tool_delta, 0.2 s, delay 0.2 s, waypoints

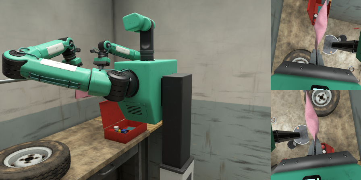R -245 148 1416, -17 94 -30, -84 1 54, 3. L -347 143 1256, 19 94 29, 85 -1 -53, 3. Base. Camera 656, 0 17 98, 100 2 0

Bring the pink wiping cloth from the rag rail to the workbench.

R470443622499499499497 L443556614501501501497 B500500500
